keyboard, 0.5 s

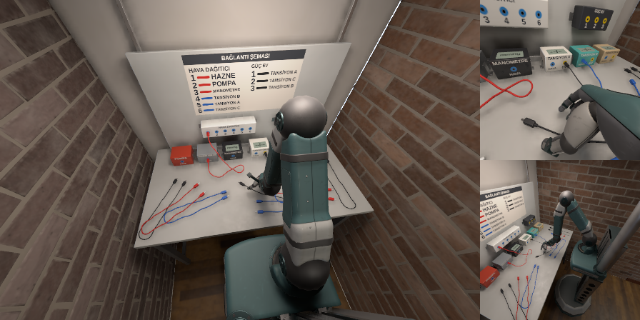R 71 753 461, -51 85 14, 56 21 80, 40, tips 15 9 124, 15 84 125, 7 44 74. Base. Head -7 50. Camera 811, 0 77 64, 100 0 0

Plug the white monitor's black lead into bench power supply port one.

> a16 f6 w7 i4 q4 l1 x8 thumb 0 5 0 index 0 -5 0
